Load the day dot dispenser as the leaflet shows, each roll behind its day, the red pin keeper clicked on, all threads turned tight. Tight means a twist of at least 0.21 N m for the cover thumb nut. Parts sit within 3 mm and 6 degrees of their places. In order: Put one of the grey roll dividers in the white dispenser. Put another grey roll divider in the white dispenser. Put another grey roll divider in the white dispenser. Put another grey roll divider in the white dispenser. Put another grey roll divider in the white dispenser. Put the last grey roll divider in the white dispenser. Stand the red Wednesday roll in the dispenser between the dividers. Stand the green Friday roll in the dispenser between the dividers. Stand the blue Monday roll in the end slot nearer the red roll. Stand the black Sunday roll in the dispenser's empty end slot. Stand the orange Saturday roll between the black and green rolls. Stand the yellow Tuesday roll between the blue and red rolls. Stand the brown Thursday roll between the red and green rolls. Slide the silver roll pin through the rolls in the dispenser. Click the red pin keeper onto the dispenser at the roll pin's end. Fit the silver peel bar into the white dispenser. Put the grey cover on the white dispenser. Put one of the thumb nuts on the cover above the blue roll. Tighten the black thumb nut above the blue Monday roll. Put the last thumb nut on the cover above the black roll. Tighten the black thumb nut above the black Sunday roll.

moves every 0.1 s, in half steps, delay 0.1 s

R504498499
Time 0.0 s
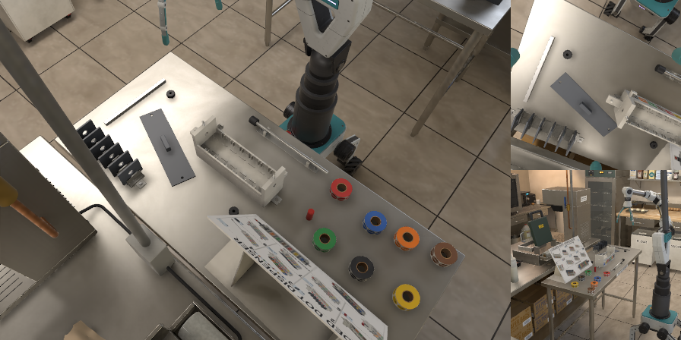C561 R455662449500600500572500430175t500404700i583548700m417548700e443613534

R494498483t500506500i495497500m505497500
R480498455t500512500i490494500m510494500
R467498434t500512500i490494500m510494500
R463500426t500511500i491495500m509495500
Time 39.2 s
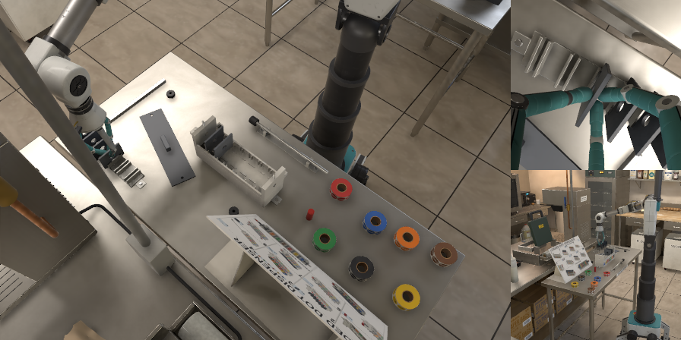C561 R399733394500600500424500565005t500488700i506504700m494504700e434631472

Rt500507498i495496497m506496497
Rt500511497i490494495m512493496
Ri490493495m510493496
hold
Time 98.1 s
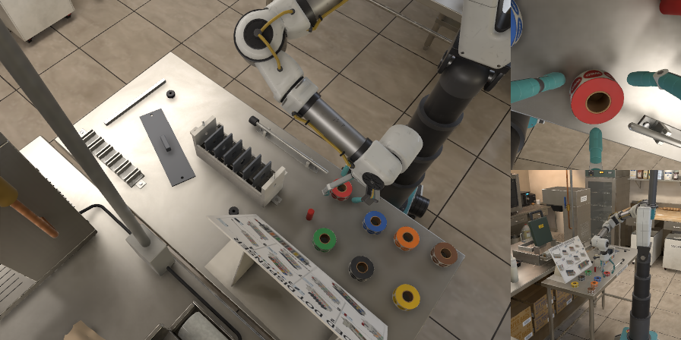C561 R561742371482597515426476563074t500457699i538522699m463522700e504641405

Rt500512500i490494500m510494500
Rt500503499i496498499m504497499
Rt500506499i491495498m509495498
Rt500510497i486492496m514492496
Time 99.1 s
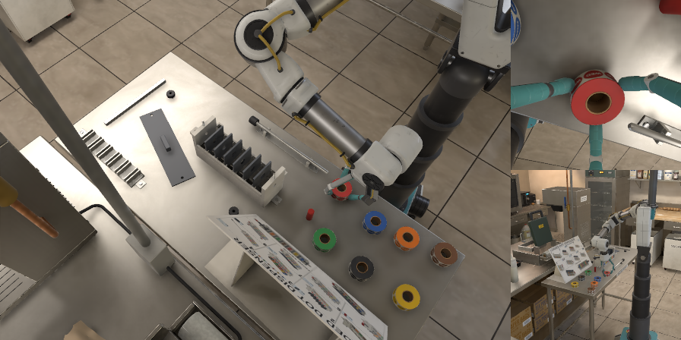C561 R560742371481597516426476563054t500468699i529517699m471517699e504641405

R501472504489500486500
R495472507475500471500
R492482512463500453500
R489490515451500439500
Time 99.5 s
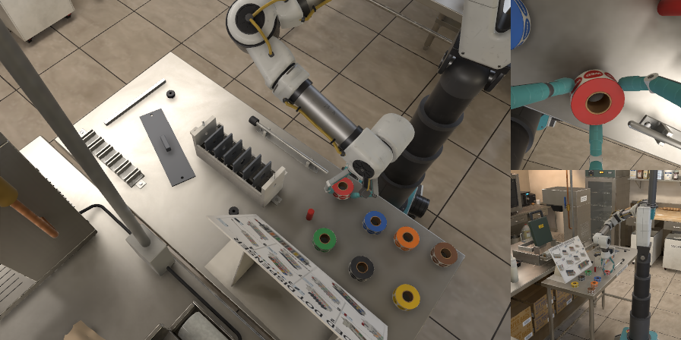C561 R561739371496600503424495565054t500468699i529517699m471517699e497636419

R489494515446500434500
R490494512449500440500
R492494508456500450500
R495496505462500457500
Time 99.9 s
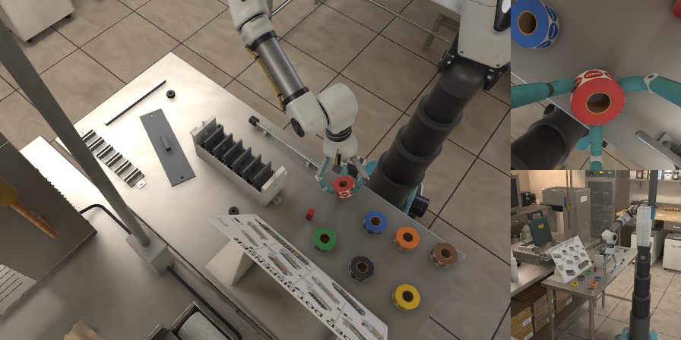C561 R561738372531592475430540559054t500468699i529517699m471517699e492628451

R497498503466502460500
R496500501470502466500
R492502500473502469500
R492504502473502471500
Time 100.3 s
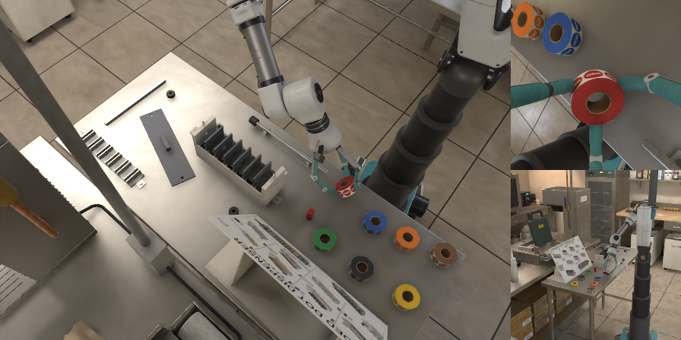C561 R562736371550577460441564550054t500468699i529517699m471517699e495628464

R493506504473502471500
R495506505471502470500
R497506503467502464500
R498508502467504462500
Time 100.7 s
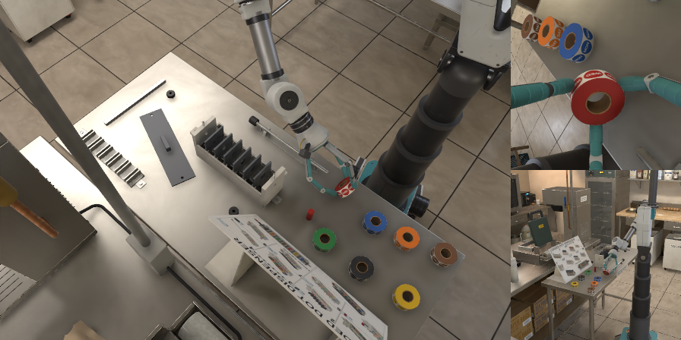C561 R562736371563559449455581538053t500468699i529517699m471517699e500635474

R496514501473504473500
R498520500484504485500
R502516500492502494500
hold
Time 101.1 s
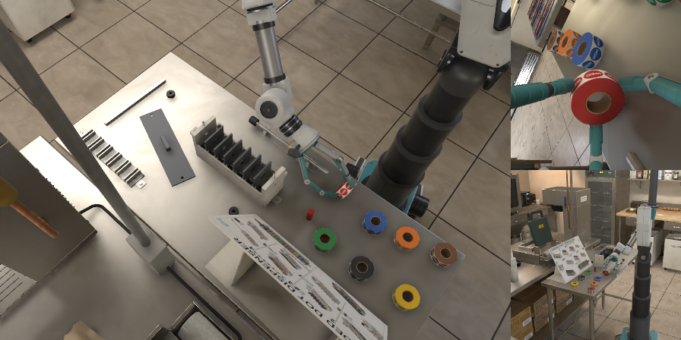C561 R561739371568544441467590529053t500468699i529517699m472517699e505643477

hold
hold
hold
Re510512510
Re519520518
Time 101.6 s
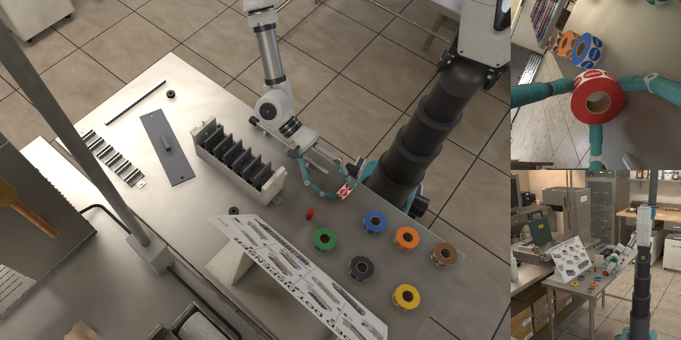C561 R561739371568543441467590528053t500467699i530516699m472516699e505644477

Re527528527
Re531532528
Re535534529
R502500500e539536528
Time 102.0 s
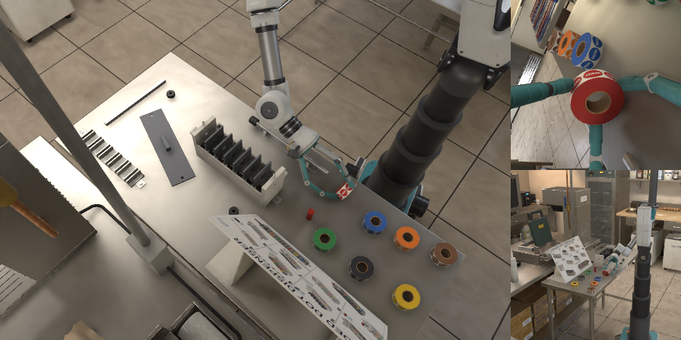C561 R561739371568543441467590528053t500467699i530516699m472516699e510649482

Re541538528
Re545542527
Ri486494497e549544526
Re553546525
